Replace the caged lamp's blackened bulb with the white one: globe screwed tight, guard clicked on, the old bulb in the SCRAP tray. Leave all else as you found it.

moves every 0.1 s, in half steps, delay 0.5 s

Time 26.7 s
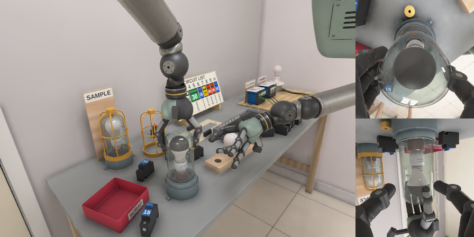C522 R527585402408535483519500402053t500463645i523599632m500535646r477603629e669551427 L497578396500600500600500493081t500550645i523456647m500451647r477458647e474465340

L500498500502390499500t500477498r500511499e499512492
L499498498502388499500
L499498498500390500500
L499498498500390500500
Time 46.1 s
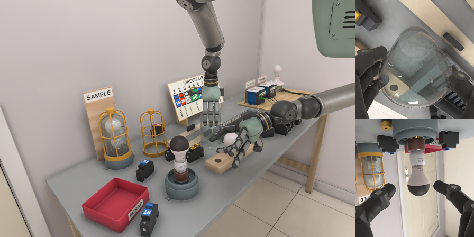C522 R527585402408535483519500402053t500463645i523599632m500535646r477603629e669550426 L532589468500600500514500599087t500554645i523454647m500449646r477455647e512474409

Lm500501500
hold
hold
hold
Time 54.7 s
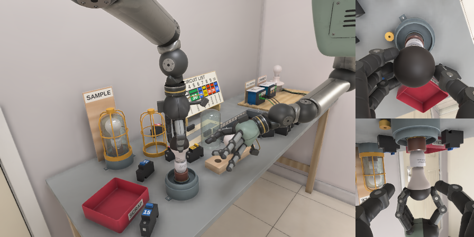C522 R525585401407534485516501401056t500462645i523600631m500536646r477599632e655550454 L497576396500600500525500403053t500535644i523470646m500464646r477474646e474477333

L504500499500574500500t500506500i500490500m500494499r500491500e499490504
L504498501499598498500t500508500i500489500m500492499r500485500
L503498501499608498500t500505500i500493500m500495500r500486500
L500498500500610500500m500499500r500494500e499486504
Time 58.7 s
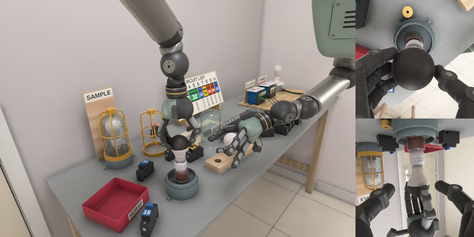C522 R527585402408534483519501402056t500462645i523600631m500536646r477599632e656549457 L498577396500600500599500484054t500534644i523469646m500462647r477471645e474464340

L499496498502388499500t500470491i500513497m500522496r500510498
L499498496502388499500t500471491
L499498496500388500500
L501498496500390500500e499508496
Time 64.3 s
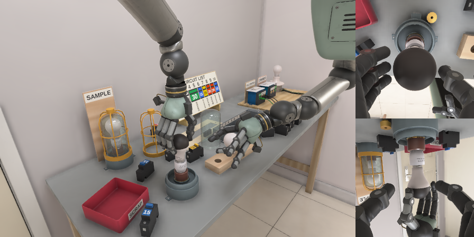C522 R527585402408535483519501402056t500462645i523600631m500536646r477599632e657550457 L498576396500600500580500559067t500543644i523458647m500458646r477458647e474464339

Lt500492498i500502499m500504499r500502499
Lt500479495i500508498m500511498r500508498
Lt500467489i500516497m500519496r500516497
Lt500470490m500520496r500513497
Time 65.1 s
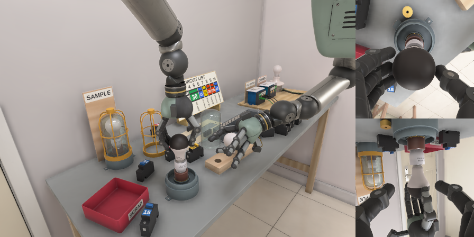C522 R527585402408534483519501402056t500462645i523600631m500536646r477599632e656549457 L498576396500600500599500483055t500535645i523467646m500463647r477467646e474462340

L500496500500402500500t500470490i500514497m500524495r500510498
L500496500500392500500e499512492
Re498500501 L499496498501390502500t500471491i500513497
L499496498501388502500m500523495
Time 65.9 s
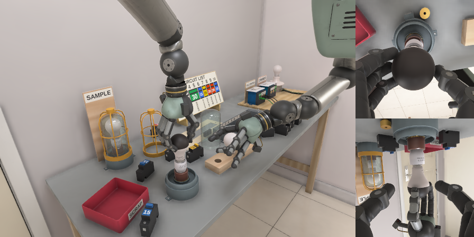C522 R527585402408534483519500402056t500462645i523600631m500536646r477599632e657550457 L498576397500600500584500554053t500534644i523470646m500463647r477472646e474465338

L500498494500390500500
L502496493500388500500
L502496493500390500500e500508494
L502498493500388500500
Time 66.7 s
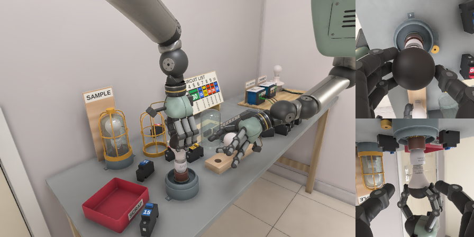C522 R527585402408534483519500402056t500462645i523600631m500536646r477599632e656549457 L497576397500600500439500579054t500534645i523470646m500463647r477472646e474472335

L506498494500388500500e501506502
L507496495500390500500e500500500
L507496495500390500500e499492504
L507498495500388500500e499496504
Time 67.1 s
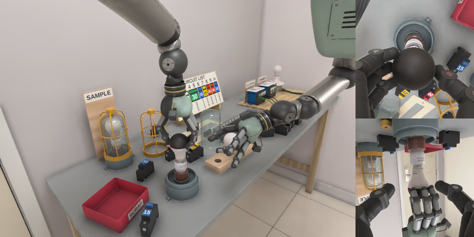C522 R527585402408534483519500402056t500462645i523600631m500536646r477599632e656549457 L497576397500600501400500508054t500534645i523470646m500463647r477472646e474474334

L508496497500390500500e499506498
L508498497500390500500e501512496
L506498498500390500500t500478494i500509498m500517497r500507498e499496504
L506498500500390500500t500493499i500503500m500506500r500502500e498490507
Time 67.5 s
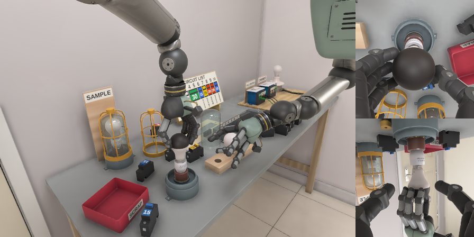C522 R527585402408535483519501402056t500462645i523600631m500536646r477599632e656549457 L497576397500600500427500432054t500534645i523470646m500463647r477472646e474475333

L506496500500394500500t500501500i500499500m500499500r500499500
L504498501502414499500e501506496
L502498499502438499500r500499500
L502498499500466500500t500501500i500499500m500499500
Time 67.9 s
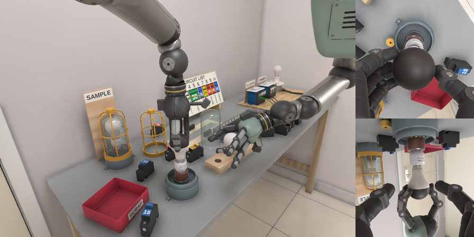C522 R527585402408535483519501402056t500462645i523600631m500536646r477599632e656549457 L497576396499600500501500400054t500534645i523470646m500463647r477472646e474476333

Lt500502500i500497500m500497500r500497500
Lt500507500i500491500m500494500r500491500
Lt500508500i500491501r500489501
Lt500505500m500497499
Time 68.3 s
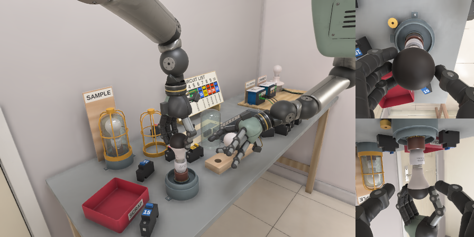C522 R527585402408534483519501402056t500462645i523600631m500536646r477599632e656549457 L497575396500600500569500428057t500536645i523468646m500461647r477471646e474475333

L504498499t500502500i500497500m500500499r500495500
L504498499500512500500m500502500
L502498499500532500500m500502500
L502498499500558500500m500502500
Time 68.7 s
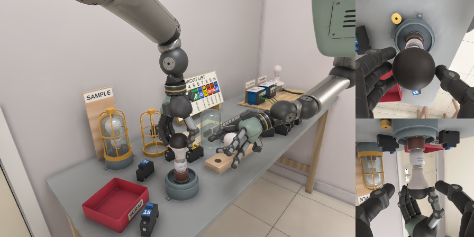C522 R527585402408534483519501402056t500462645i523600631m500536646r477599632e656549457 L497575396500600500579500439063t500539645i523465646m500459647r477467646e474476333

L502498499500582500500e499488504
L503498501500598500500
L503498501500602500500
L504498499498602501500e498488507
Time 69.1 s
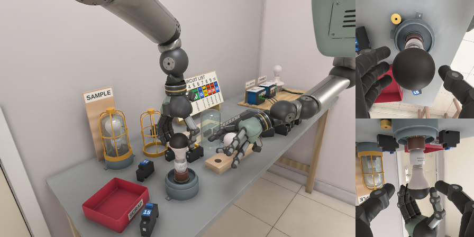C522 R527585402408534483519501402056t500462645i523600631m500536646r477599632e656549457 L497575396500600500577500436069t500543645i523459647m500457646r477459647e474476333

L502498499500604500500
L503498501500602500500e500488506
L504498499500602500500
L502498499500602500500e499486509
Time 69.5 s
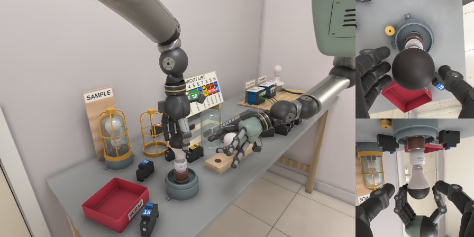C522 R527585402408534483519501402056t500462645i523600631m500536646r477599632e656549457 L497575396500600500530500405068t500543645i523458646m500458646r477458646e474474334

L502498499500604500500
L503498501501604502500
L502500499499602503500e500484511
L502498499498602501500t500496500i500504500m500504500r500504500
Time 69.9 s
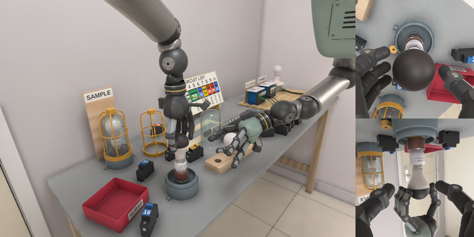C522 R527585402408534483519501402056t500462645i523600631m500536646r477599632e656549457 L497575396500600500455500411067t500543645i523458646m500458646r477458646e474471335

L502498499500602500500t500493500i500507500m500507500r500507500
L504498501500590500500t500490500i500510500m500510500r500510500
L504498499500570500500t500497500i500501500m500501500r500501500
L502498499500546500500t500497500i500499500m500501500r500499500e501488510
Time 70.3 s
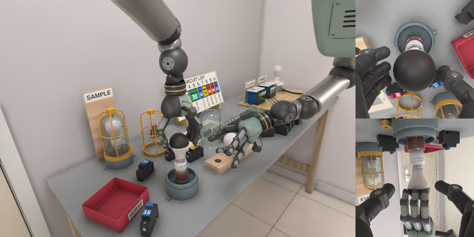C522 R527585402408534483519501402056t500462645i523600631m500536646r477599632e656549457 L497575396500600500405500468067t500543645i523458646m500458646r477458646e474469336

L502498499500520500500t500494499i500501500m500502500r500500499
L504498501t500492499m500504500r500503500
hold
L504498501500488500500t500490499i500504500m500506499r500504500
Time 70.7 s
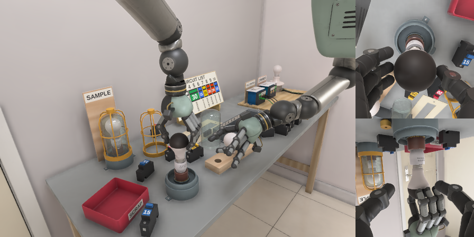C522 R527585402408534483519501402056t500462645i523600631m500536646r477599632e656549457 L497575396500600500408500540057t500539645i523464646m500464647r477464646e474466337

L504498501500468500500m500507499
L506498498500442500500i500504499r500503499
L506498498500416500500m500508499r500502500
L506498498500402500500
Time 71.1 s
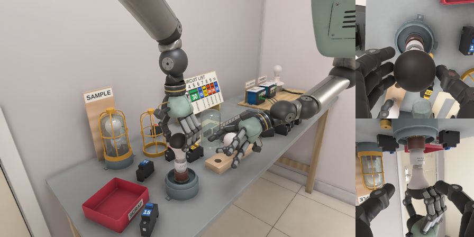C522 R527585402408534483519501402056t500462645i523600631m500536646r477599632e656549457 L497575396500600500419500558056t500538645i523465646m500463647r477465646e474464338

L504498501500396500500e501510496
L504498501500394500500
L504498501500396500500
L502498499500396500500e499512496
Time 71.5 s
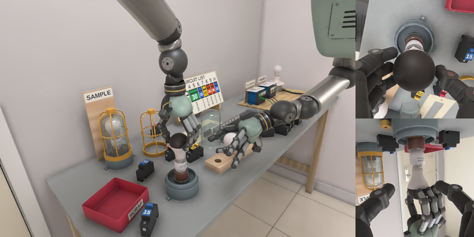C522 R527585402408534483519501402056t500462645i523600631m500536646r477599632e656549457 L497575396500600500408500538055t500536645i523469646m500463647r477469646e474466337

L502498499501398502500
L502496499501398502500
L502496499500398500500e500512494
L502496499500396500500
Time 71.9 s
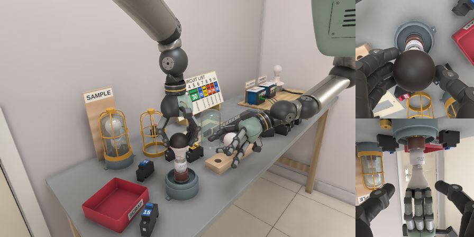C522 R527585402408534483519501402056t500462645i523600631m500536646r477599632e656549457 L497575396500600500407500464055t500536645i523470646m500463647r477469646e474468336

L502496499500398500500e500504500
L502494499501398502500
L502494499501396502500
L502494499502410499500
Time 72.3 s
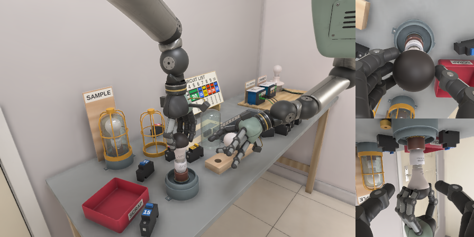C522 R527585402408534483519500402056t500462645i523600631m500536646r477599632e656549457 L497575396500600500458500409055t500536645i523470646m500463647r477469646e474471335

L502496499502430499500
L504498499500456500500e499496504
L502498499500480500500
L503496501
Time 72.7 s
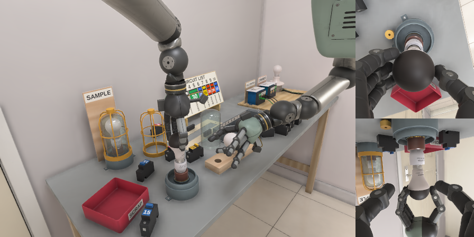C522 R527585402408535483519501402056t500462645i523600631m500536646r477599632e656549457 L497575396500600500534500406055t500536645i523470646m500463647r477468646e474473334

hold
hold
hold
hold
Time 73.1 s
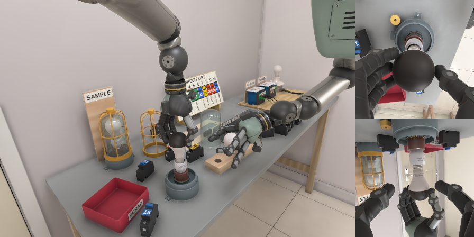C522 R527585402408534483519501402056t500462645i523600631m500536646r477599632e656550457 L497574396500600500577500436055t500536645i523470646m500463647r477468646e474474333

L503498501
hold
hold
hold
L504490499
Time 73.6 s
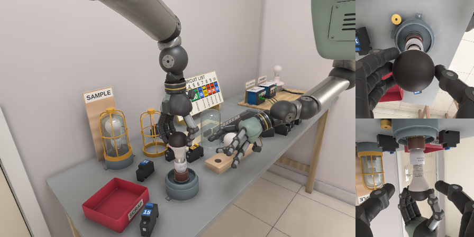C522 R527585402408534483519501402056t500462645i523600631m500536646r477599632e656550457 L497574396500600500578500438055t500536645i523470646m500463647r477468646e474474333

L504480499
L502464499e497474503
L503454501e501460502
L503460501e501462504
L504476499e500480500
Re498500501 L503486501e501494502
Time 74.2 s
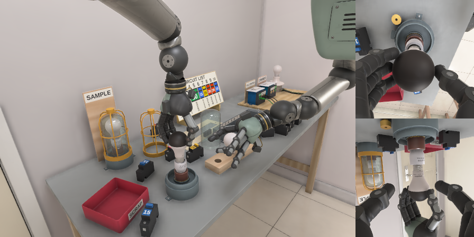C522 R527585402408534483519501402056t500462645i523600631m500536646r477599632e656550457 L498573396500600500578500438055t500536645i523470646m500463647r477468646e474474333

hold
L502498499
hold
L501498497
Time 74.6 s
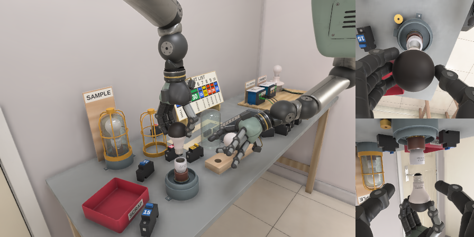C522 R527585402408534483519501402056t500462645i523600631m500536646r477599632e656549457 L497566396500600500578500438055t500536645i523470646m500463647r477468646e474467333

L491504493502502499500
L474510486505504496500
L448520474507506491500
L426530460510508488500
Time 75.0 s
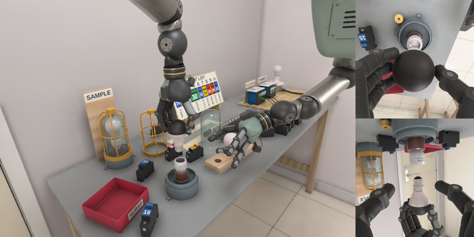C522 R527585402408534483519500402056t500462645i523600631m500536646r477599632e656549457 L497564397500600500578500438055t500536645i523470646m500463647r477468646e474466333

L416536454514510485500
L413538452514512485500
L409538454514512486500e509510461
L412536457514512486500
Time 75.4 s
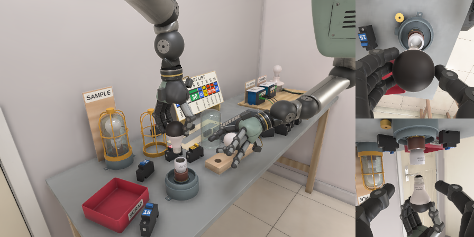C522 R527585402408534483519500402056t500462645i523600631m500536646r477599632e656549457 L495565395502600502577500436055t500536645i523470646m500463647r477468646e474467329

L413534459514512486500
L420532461512510487500
L441524470510508492500
L464514483505504496500
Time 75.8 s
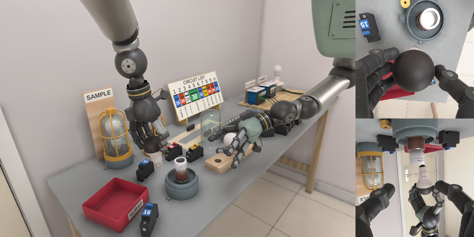C522 R527585402408535483519501402056t500462645i523600631m500536646r477599632e656549457 L477573386513599510572497431055t500536645i523470646m500463647r477468646e477472313

L487504492502502499500
L499498498
hold
hold
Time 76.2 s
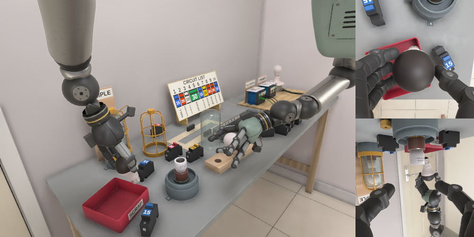C522 R527585402408535483519501402056t500462645i523600631m500536646r477599632e656549457 L458581378526595519566497425055t500536645i523470646m500463647r477468646e478474311

hold
hold
hold
hold
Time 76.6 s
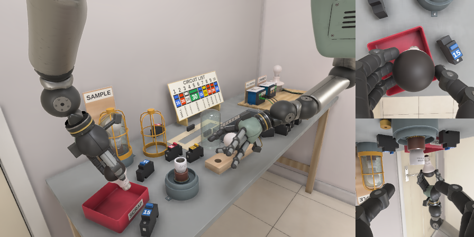C522 R527585402408534483519501402056t500462645i523600631m500536646r477599632e657549457 L452583375528594521564498423055t500536645i523470646m500463647r477468646e477476313

hold
L508510504503502497500
L510526505507506491500
L513548508512510485500
L517564511517514483500
L515568507515514484500
L507556502512510487500
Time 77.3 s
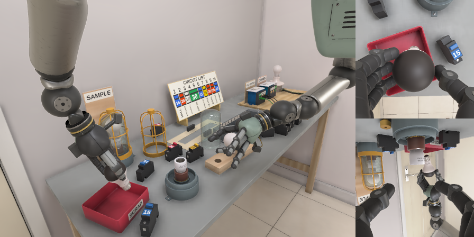C522 R527585402408534483519501402056t500462645i523600631m500536646r477599632e656549457 L453583375528594521564498423055t500536645i523470646m500463647r477468646e477476313

L496538495
L488526490
L483522487
L482524485
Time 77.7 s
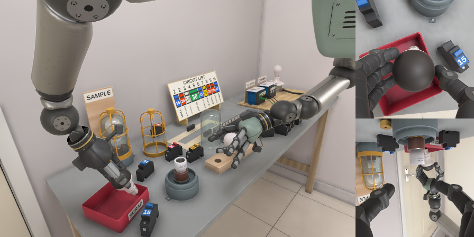C522 R527585402408535483519501402056t500462645i523600631m500536646r477599632e656549457 L455593377539588526558499419055t500536645i523470646m500463647r477468646e476483320

L483524487
L486524490t500494499m500507499
L492516494t500498500m500502500r500501500e506518523
L496510495t500501500m500499500r500499500e503510514
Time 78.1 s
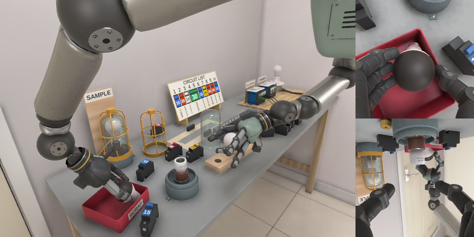C522 R527585402408534483519501402056t500462645i523600631m500536646r477599632e656549457 L454603377546584530554500416055t500536645i523470646m500463647r477468647e477491329

Li500499500
Lt500501500i500498500m500499500r500498500
Lt500501500i500498500m500499500
Lt500503500i500496500m500497500r500496500
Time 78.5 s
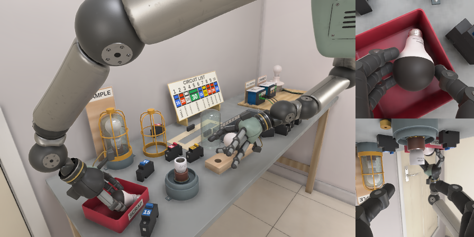C522 R527585402408535483519501402056t500462645i523600631m500536646r477599632e656549457 L450609374546584530554500416055t500536645i523470646m500463647r477468647e478497336

Lt500506500i500491501m500494500r500492500
Lt500506500i500491501r500492500
Li500493501m500497500
Li500496500m500501500
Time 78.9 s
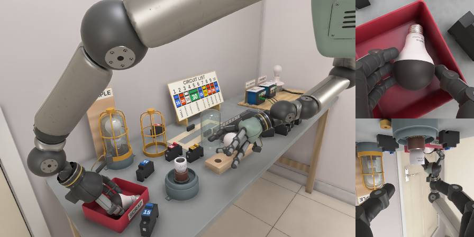C522 R527585402408534483519501402056t500462645i523600631m500536646r477599632e656549457 L449611373546584529555500416059t500537645i523469646m500461647r477467647e478498337

L502492499
L502486499m500502500
L504468501500502500500
L506450500
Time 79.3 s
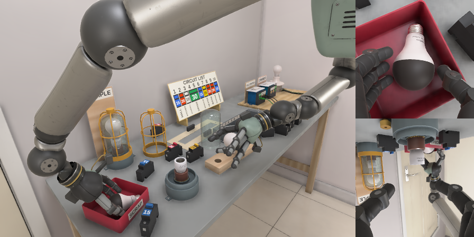C522 R527585402408534483519501402056t500462645i523600631m500536646r477599632e656549457 L449611373545584529555500416069t500542645i523461647m500456647r477460647e478498337

L504428501499504504500
L505412502500508506500
L505400502498510507500
L505392502498510507500
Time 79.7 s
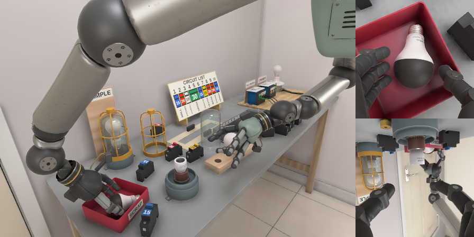C522 R527585402408534483519501402056t500462645i523600631m500536646r477599632e656549457 L449609373545584529554500416069t500543645i523458647m500457647r477458647e478497336

L505390502498512507500
L505392502496512508500
L513404508496512508500
L527416516497512510500t500501500i500499500r500499500
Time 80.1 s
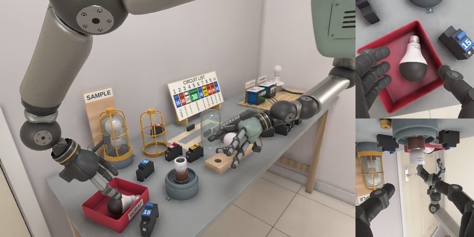C522 R527585402408534483519501402056t500462645i523600631m500536646r477599632e656549457 L449593373544586527551502414069t500544645i523458647m500457647r477458647e475485327

L546440528499512509500t500503500i500497500m500498500r500497500
L564462543499512509500
L580482552496512508500i500498500
L589492560496512508500
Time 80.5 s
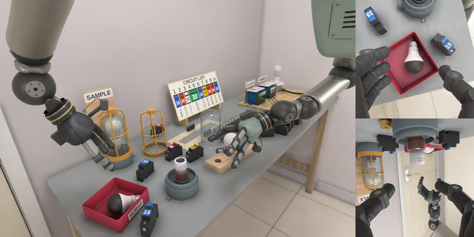C522 R527585402408534483519501402056t500462645i523600631m500536646r477599632e656549457 L449569374540589522543503410069t500544645i523458647m500457647r477458647e476470318

L592498563499512509500
L594498562499510509500e494492530
L594498560499510509500
L594496560499512509500
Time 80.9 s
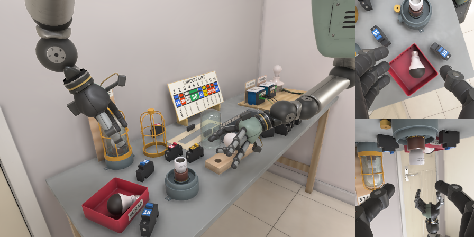C522 R527585402408534483519501402056t500462645i523600631m500536646r477599632e656549457 L460558380535592518534505406072t500546645i523456647m500456647r477456647e477464312

L594498560499512509500
L592498561499512509500
L592498561499512509500e494494583
L593498558499510509500e499490592
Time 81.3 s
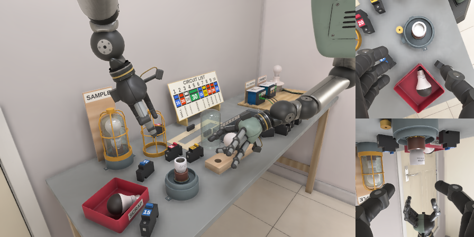C522 R527585402408534483519501402056t500462645i523600631m500536646r477599632e656549457 L480558393529595513526505404073t500546645i523456647m500456647r477456647e476463316

L593498558499510509500
L594498560499512509500
L594498562499512509500
L593498558497512510500e532496620
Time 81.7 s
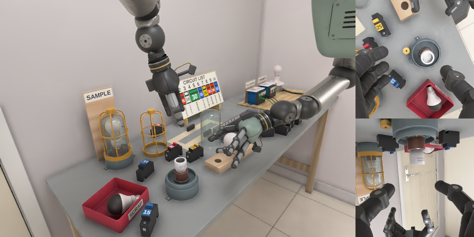C522 R527585402408534483519501402056t500462645i523600631m500536646r477599632e656549457 L500558407523597509516505401073t500546645i523456647m500456647r477456647e474463329

L591498559497512510500e540492617
L590500557499512509500e549496612
L581512550499512509500e553506602
L568528542499510509500e556516591
